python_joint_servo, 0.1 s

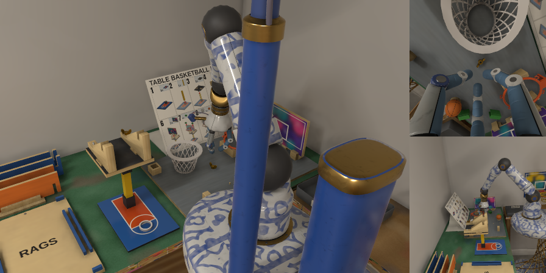R joints -1 35 -26 114 33 34 15, 476 -138 913, 9 3 -100, 46 -89 1, 22, tips 0 -19 147, 17 9 146, -16 9 146. Torso joints 585. Base. Camera -461 493 1657, 72 -45 -53, -52 -85 1
arm.servo_j([-0.010, 0.603, -0.448, 1.993, 0.574, 0.597, 0.254])
arm.gripper.move(0.022)
arm.move_thumb(0.000, -0.019, 0.147)
arm.move_index(0.017, 0.009, 0.146)
arm.move_middle(-0.016, 0.009, 0.146)
torso.move(0.585)
base.move(0.000, 0.000, 0.000)

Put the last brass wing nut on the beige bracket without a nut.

arm.servo_j([0.046, 0.686, -0.403, 2.009, 0.701, 0.500, 0.292])
arm.gripper.move(0.023)
arm.move_thumb(0.000, -0.020, 0.147)
arm.move_middle(-0.017, 0.010, 0.146)
